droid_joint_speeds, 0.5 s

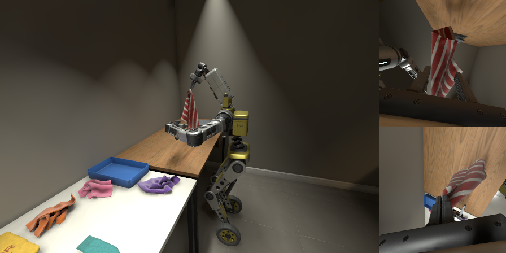R joints 141 29 -78 84 -65 104 -47, 375 -89 1339, 46 20 -87, -80 -34 -50, 2. L joints 80 73 -84 112 -15 57 -85, 369 132 1064, -11 -98 -18, 99 -10 -2, 52. Torso joints 377. Base. Camera -100 1272 1430, 33 -90 -29, -94 -33 -3

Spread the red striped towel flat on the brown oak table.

[-0.07, -0.03, 0.10, -0.16, 0.05, 0.02, -0.40, 0.99, -0.18, -0.13, 0.01, -0.09, 0.16, 0.03, -0.26, 0.52, 0.000, 0.000, 0.000, 0.000]
